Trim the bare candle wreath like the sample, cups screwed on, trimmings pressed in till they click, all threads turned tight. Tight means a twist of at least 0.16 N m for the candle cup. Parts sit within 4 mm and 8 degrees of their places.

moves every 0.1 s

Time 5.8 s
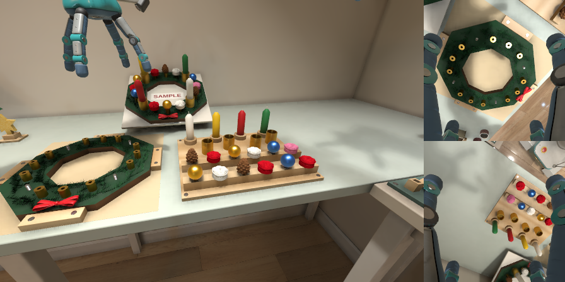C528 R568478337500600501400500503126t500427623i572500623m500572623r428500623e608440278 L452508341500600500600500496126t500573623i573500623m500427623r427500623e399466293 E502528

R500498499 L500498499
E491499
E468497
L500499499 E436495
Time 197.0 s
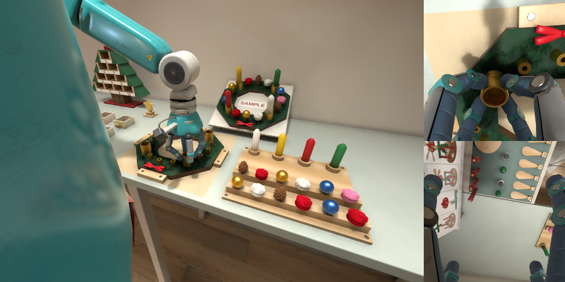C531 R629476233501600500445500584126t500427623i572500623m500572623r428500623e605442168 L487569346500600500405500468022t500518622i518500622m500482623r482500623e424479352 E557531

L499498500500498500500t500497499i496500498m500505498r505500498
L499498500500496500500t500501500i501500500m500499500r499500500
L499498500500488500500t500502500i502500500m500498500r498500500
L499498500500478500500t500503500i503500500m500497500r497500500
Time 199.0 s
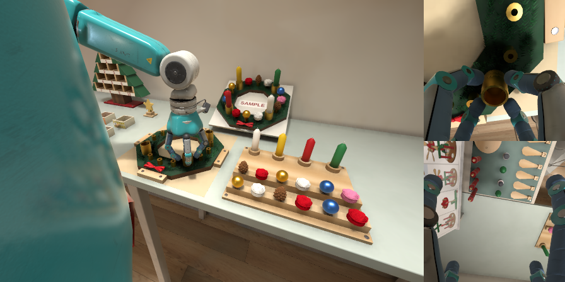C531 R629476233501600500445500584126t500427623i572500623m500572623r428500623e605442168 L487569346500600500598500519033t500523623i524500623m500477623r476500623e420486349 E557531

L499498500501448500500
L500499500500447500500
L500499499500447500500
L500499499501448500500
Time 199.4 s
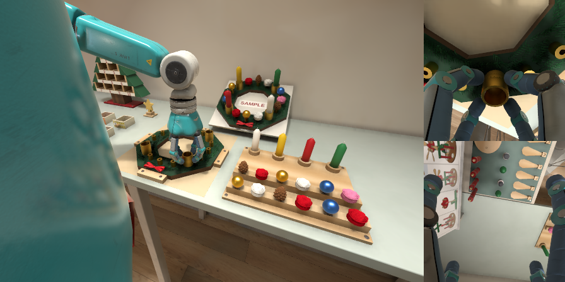C531 R629476233501600500445500584126t500427623i572500623m500572623r428500623e605442168 L487569346500600500547500589033t500523623i524500623m500477623r476500623e419490348 E557531

L499499499501448500500
L499499500501447499500
L499499500500447500500
L500498499500448500500
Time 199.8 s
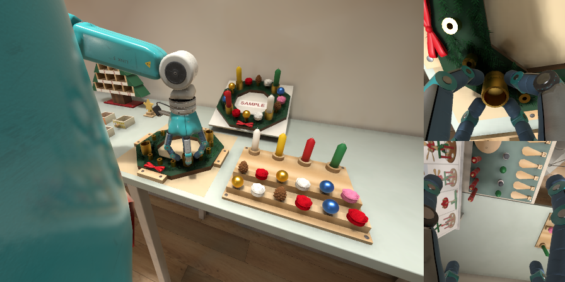C531 R629476233501600500445500584126t500427623i572500623m500572623r428500623e605442168 L487569346500600500470500595033t500523623i524500623m500477623r476500623e417494346 E557531

L500499499500448500500
L500499499501451500500
L499499500501469500500
hold
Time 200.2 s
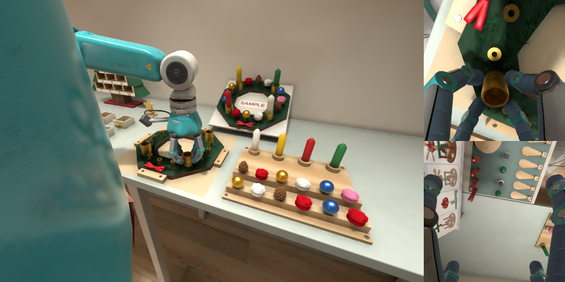C531 R629476233501600500445500584126t500427623i572500623m500572623r428500623e605442168 L487569346500600500419500559033t500523623i524500623m500477623r476500623e416499344 E557531

hold
L500499499500500500500
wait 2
L499499500500501500500t500496500i496500500m500505500r505500500
L499499500500503500500m500506500r506500500
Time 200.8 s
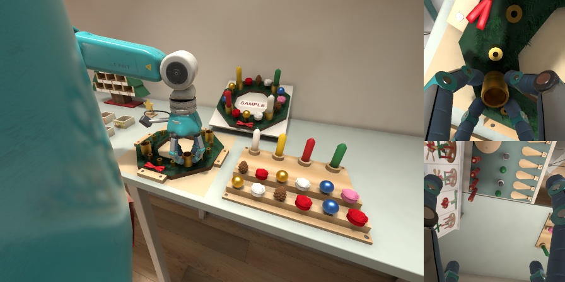C531 R629476233501600500445500584126t500427623i572500623m500572623r428500623e605442168 L487569346500600500417500556031t500522623i523500623m500478624r477500624e416499344 E557531

L499499500500506500500t500496500i495500500
L500498499500510500500t500496500i495500500m500504499r506500499
L499499499499514500500t500496500i495500500m500501499r501500499
L499499499499520500500t500499500i499500500m500503499r502500499
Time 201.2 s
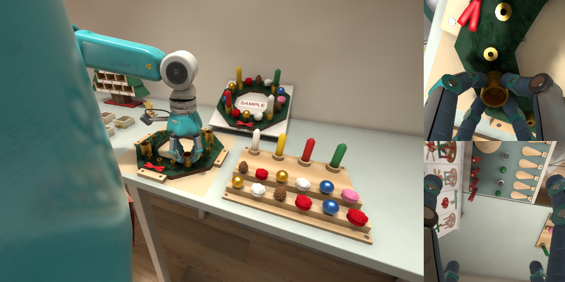C531 R629476233501600500445500584126t500427623i572500623m500572623r428500623e605442168 L487569346500600500426500568025t500518624i518500624m500481624r480500624e416498344 E557531

L500499500500533500500t500495498i493500497m500510496r510500496e503488506
L500499500500545500500t500491495i487500493m500517492r517500492
L500498500500551500500m500515493r515500493
L499498499500552500500i488500494
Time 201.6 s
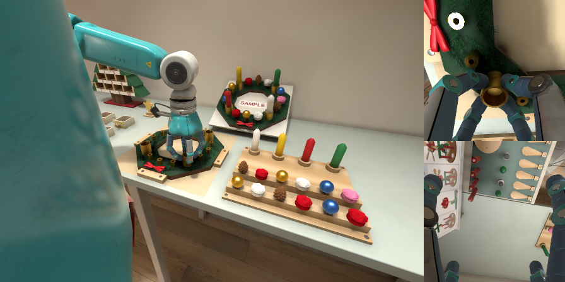C531 R630476233501600500445500584126t500427623i572500623m500572623r428500623e605442168 L487569346500600500479500598022t500518623i517500623m500482623r482500623e418493347 E557531

L499498499500552500500
L500498499499552500500
L499498499499552500500t500491496i488500494m500515493r515500493
L499498499500552500500t500492496m500514494r514500494
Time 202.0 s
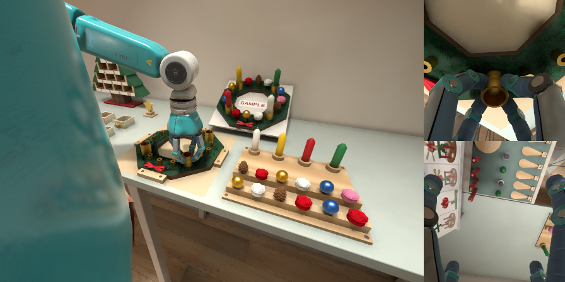C531 R629476233501600500445500584126t500427623i572500623m500572623r428500623e605442168 L487569346500600500554500584022t500518623i517500623m500482623r482500623e419489348 E557531

L499498499500552500500
L499498499500552500500t500490496i486500494m500515493r516500493
L499498499500552500500t500491496i487500494m500514493r515500493
L499498499500552501500t500490495i485500493m500516492r516500492
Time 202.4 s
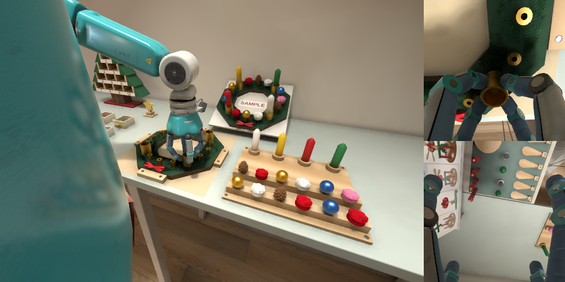C531 R629476233501600500445500584126t500427623i572500623m500572623r428500623e605442168 L487569346500600500598500521022t500518623i518500623m500482623r482500623e420486349 E557531

L499498499500552501500t500488494i483500491m500518491r518500491
L499498500499552500500
L499498500499552500500
L499498499500553500500m500519490
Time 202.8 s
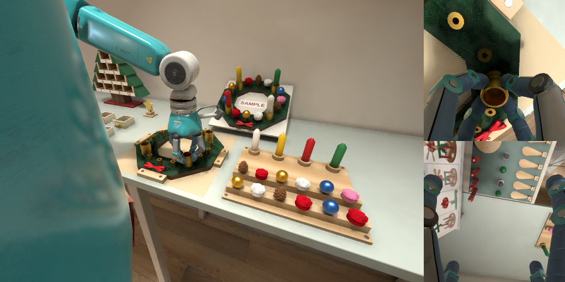C531 R629476233501600500445500584126t500427623i572500623m500572623r428500623e605442168 L487569346500600500584500446022t500518623i517500623m500482623r482500623e422483350 E557531

L499498499500552500500t500492496i488500494m500513494r513500494
L499498500500552500500t500491496i486500493m500515493r515500493
L499498500500552500500t500492496i488500494m500513494r513500494
L499498500500552501500
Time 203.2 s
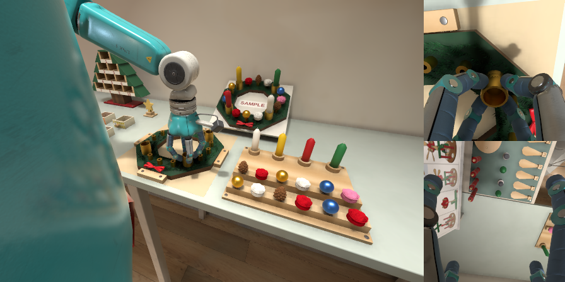C531 R629476233501600500445500584126t500427623i572500623m500572623r428500623e605442168 L487569346500600501520500402022t500518623i518500623m500482623r482500623e423481351 E557531

L499498500500552501500
L499498500500552500500
L499498500499552500500t500490495i486500493m500515493r515500493
L499498500499552500500t500491496i488500494m500513494r513500494
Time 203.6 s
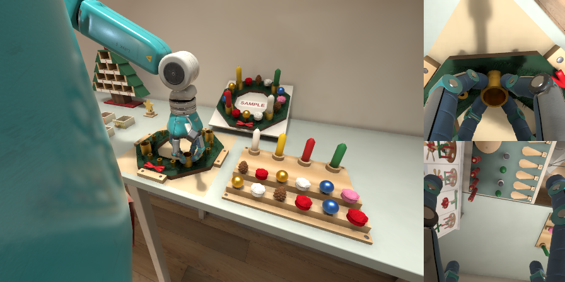C531 R629476233501600500445500584126t500427623i572500623m500572623r428500623e605442168 L487569346500600500445500416022t500518623i518500623m500482623r482500623e424480352 E557531

L499498500500552500500t500490496i486500493m500515493r515500493
L499498500500548500500t500491496i487500494r514500494
L499498500500530500500t500490495i485500492m500516492r516500492
L499498500500511500500t500491495i487500493m500514493r514500493
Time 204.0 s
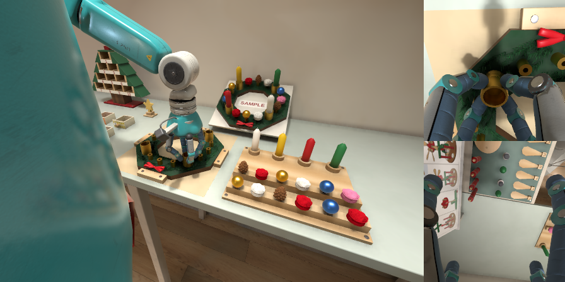C531 R629476233501600500445500584126t500427623i572500623m500572623r428500623e605442168 L487569346501600500406500466022t500518623i518500623m500482623r482500623e424478352 E557531

Lt500492496i488500494m500513494r513500494
Lt500491496i486500493m500515493r515500493
Lt500492497i488500495m500513495r512500495
L499498500500499500500t500497499i496500499m500504499r504500499
L499498500500496500500t500501500i501500500m500499500r499500500
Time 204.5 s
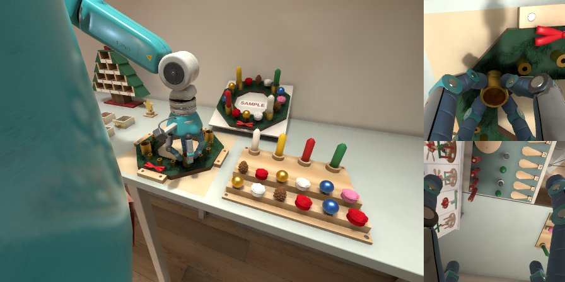C531 R629476233501600500445500584126t500427623i572500623m500572623r428500623e605442168 L487569346500600500405500467023t500518623i518500623m500482624r482500624e424478352 E557531

L499498500500488500500t500502500i502500500m500498500r498500500
L499499500501479500500t500503499i503500499m500497499r497500499
L499499499501466500500t500503499i503500499m500497499r496500499
L500499499500454500500t500502500r497500500
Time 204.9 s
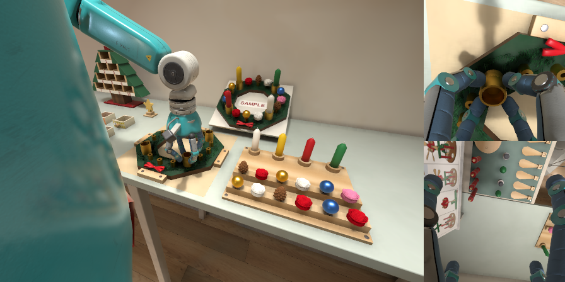C531 R629476233501600500445500584126t500427623i572500623m500572623r428500623e605442168 L487569346500600501421501439029t500521622i522500623m500479623r479500623e424479352 E557531

L500499499500449499500
L500499499500449499500t500501500m500498500r498500500
L500498499500449500500t500501500
L499499500500448500500i501500501m500499500r499500500
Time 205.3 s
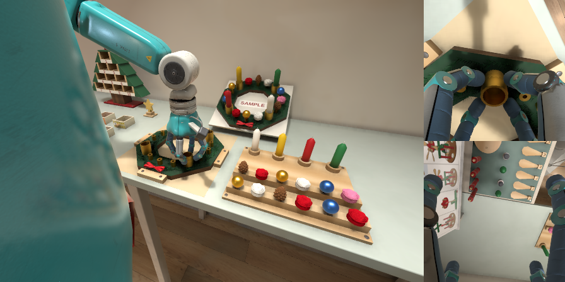C531 R629476233501600500445500584126t500427623i572500623m500572623r428500623e605442168 L487569346500600500476500403032t500522623i523500622m500477623r477500623e423481351 E557531

L499499500501449500500e500501500
L499499499501449500500t500501501
L500498499500448499500
L500499500500448499500
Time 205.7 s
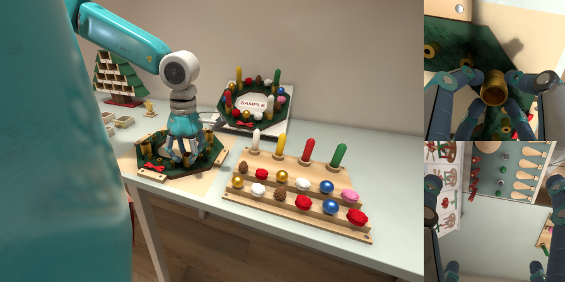C531 R630476233501600500445500584126t500427623i572500623m500572623r428500623e605442168 L487569346500600500560500420034t500524623i524500623m500476623r476500623e422482351 E557531

L499499500500449500500
L499499499500449500500
L500499499501448500500
L500499500501448500500
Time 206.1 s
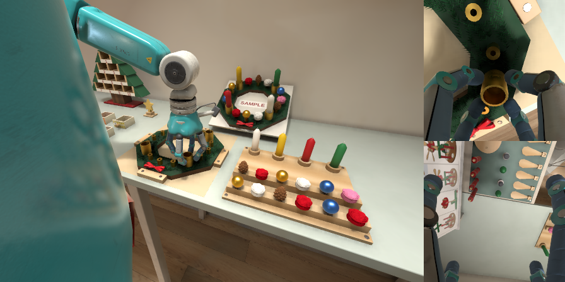C531 R629476233501600500445500584126t500427623i572500623m500572623r428500623e605442168 L487569346500600500597500475034t500524624i524500623m500476623r476500623e421484350 E557531

L499499500501449500500
L499499500500449500500
L500498500500449499500
L500498499501449500500
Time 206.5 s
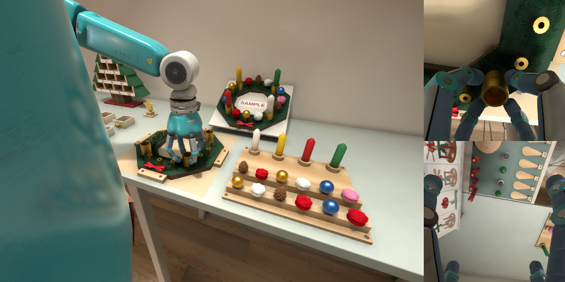C531 R630476233501600500445500584126t500427623i572500623m500572623r428500623e605442168 L487569346500600500581500558034t500524624i524500623m500476623r476500623e420487349 E557531

L499499499501448500500
L499499499500448500500
L500499500500448500500
L500499499501449500500
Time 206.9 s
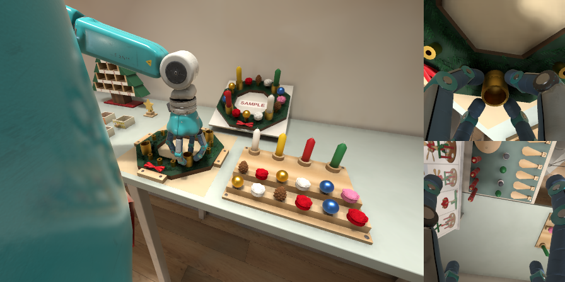C531 R629476233501600500445500584126t500427623i572500623m500572623r428500623e605442168 L487569346500600500516500599034t500524624i524500623m500476623r476500623e418491348 E557531

L499499499501449500500
L499499499500449500500
L500499500500449499500
L500499500501452500500
